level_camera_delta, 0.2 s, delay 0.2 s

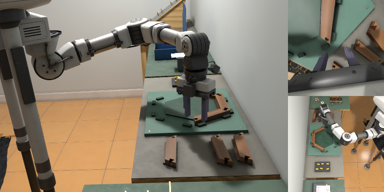R 134 440 900, 0 100 0, 77 0 -64, 50. Camera 1327, -3 38 93, 100 7 0

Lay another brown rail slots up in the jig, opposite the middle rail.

R430506416500450501500
